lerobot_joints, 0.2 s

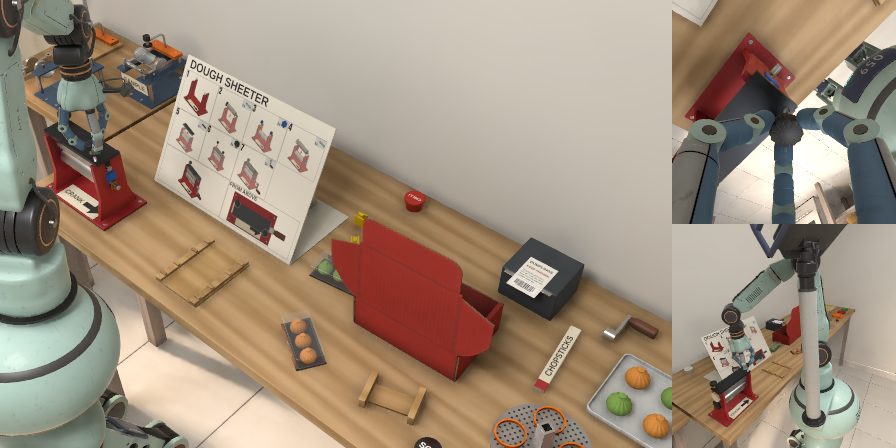R joints -29 -2 127 -6 57 -154, 261 137 1047, -12 -10 -99, -98 -13 13, 23, tips 0 -18 146, 18 10 146, -17 9 146. Torso joints 282. Base. Camera -561 -1027 2076, 60 41 -69, 56 -83 0
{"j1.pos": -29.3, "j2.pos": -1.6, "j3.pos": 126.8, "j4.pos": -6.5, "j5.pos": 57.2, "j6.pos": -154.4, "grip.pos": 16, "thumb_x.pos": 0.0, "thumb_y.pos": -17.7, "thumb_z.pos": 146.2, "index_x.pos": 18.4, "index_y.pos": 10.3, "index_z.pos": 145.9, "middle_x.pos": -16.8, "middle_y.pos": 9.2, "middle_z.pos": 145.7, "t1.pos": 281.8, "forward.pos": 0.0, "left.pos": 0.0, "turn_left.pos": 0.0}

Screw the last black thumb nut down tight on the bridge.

{"j1.pos": -29.5, "j2.pos": 2.3, "j3.pos": 123.5, "j4.pos": -6.5, "j5.pos": 61.1, "j6.pos": -154.1, "grip.pos": 5, "thumb_x.pos": 1.0, "thumb_y.pos": -2.0, "thumb_z.pos": 138.4, "index_x.pos": 0.4, "index_y.pos": -0.8, "index_z.pos": 136.3, "middle_x.pos": 0.4, "middle_y.pos": -1.2, "middle_z.pos": 136.3, "t1.pos": 281.8, "forward.pos": -0.1, "left.pos": -0.2, "turn_left.pos": 0.0}
